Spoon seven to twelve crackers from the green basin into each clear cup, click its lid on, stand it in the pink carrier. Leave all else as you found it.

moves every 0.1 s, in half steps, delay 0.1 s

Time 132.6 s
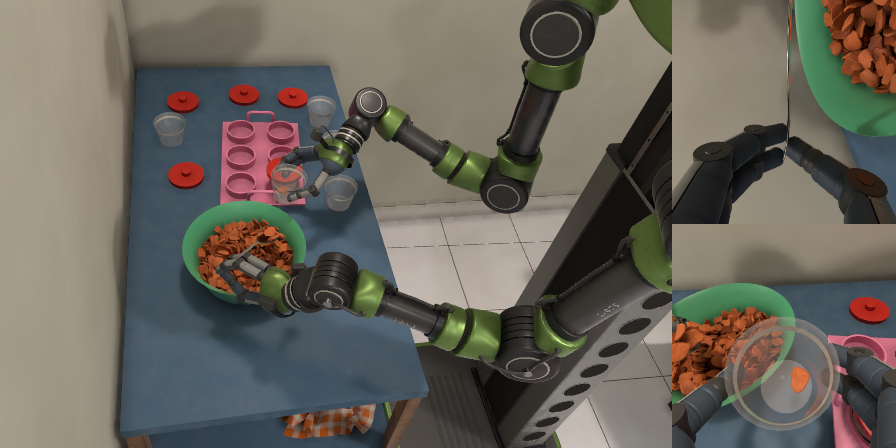C548 R501728481420556477473500596063t500459645i512540646m488538647e619713478 L474722417414519548504595471000t500509644i512496645m488494646e603709378

R464502435 L461398510497498488500
R457502422 L471400524496498491500
R460502426 L497420550489502499500
R468502440 L519442572481504507500
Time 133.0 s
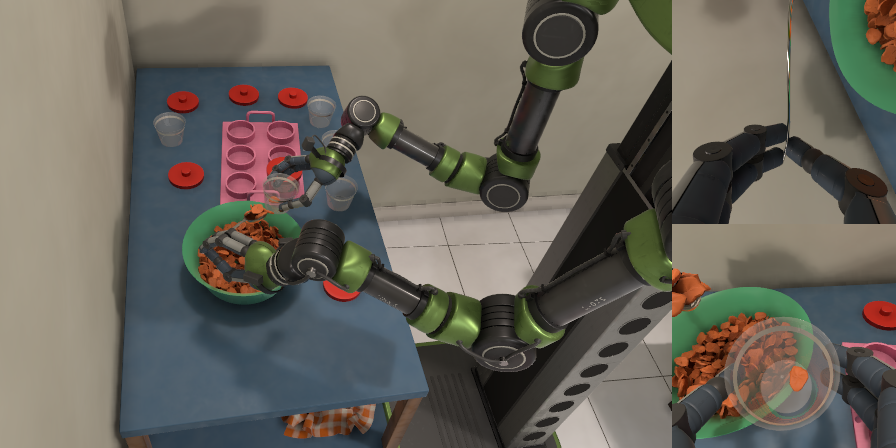C548 R496729473420556477473500596063t500459645i512540646m488538647e618713479 L468709419415524547510595469000t500509644i512495645m488494646e594706380

R482500461 L530456583466510519500
L526458582454514529500
L523456581441518536500
L522456583435520537500
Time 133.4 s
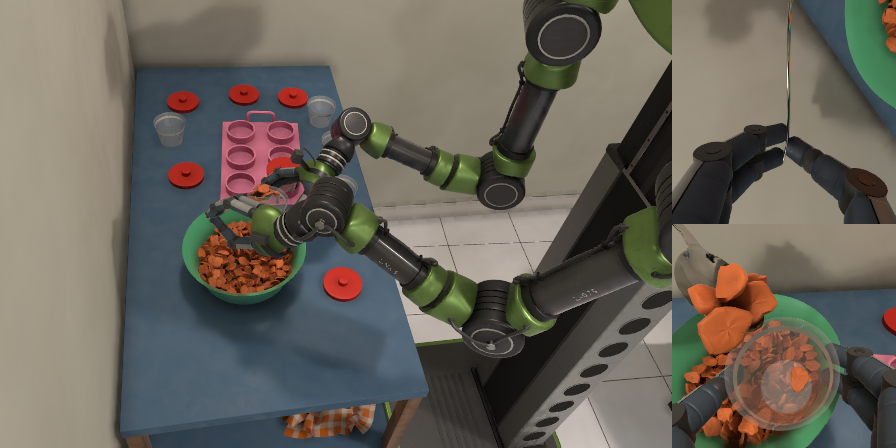C548 R492729465420556477473500596063t500459645i512540646m488538647e615713480 L471700431415526546501588453000t500509644i512496645m488494646e592704386

L527452588430522541500
L531448595428522541500
L538450600427524544500
L546456604427524544500
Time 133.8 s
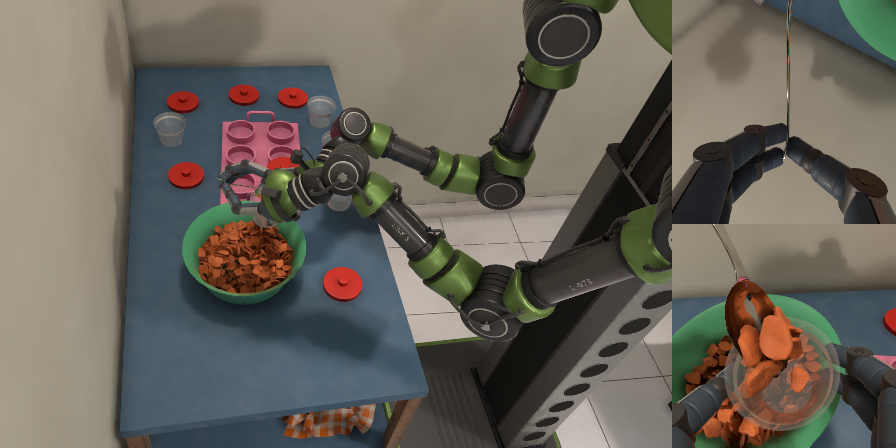C548 R491729465420556477473500596063t500459645i512540646m488538647e615713480 L474692446415526547477561424000t500509644i512495645m488494646e593703394

L551468600428522541500
L551478594436520539500
L542488576448516532500
L533494555463512524500
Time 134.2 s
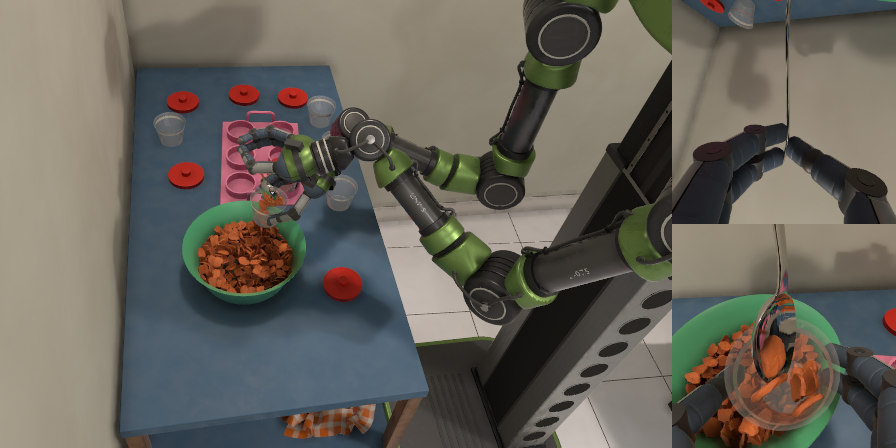C548 R492729465420556477473500596063t500459645i512540646m488538647e615713480 L481686463416526547456517412000t500509644i512495645m488495646e597702401

L521498532477506514500
L509494510491502506500
L494474483509498496500
R504498501 L477452452525494485500
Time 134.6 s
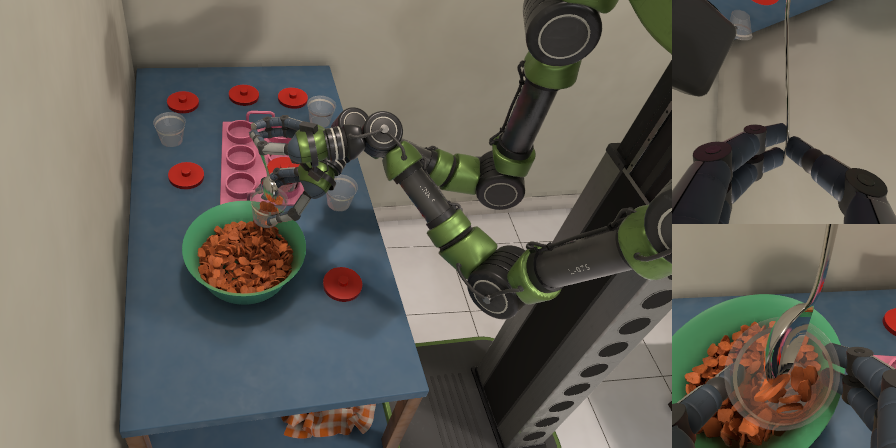C548 R492729465420556477473500596063t500459645i512540646m488538647e615713480 L485686471415525547451497413000t500509644i512495645m488495646e599702403

R512498513 L453436407545488474500
R520496530 L431442369557484466500
R529496546 L407482340559486466500
R535494557 L389530335554492467500
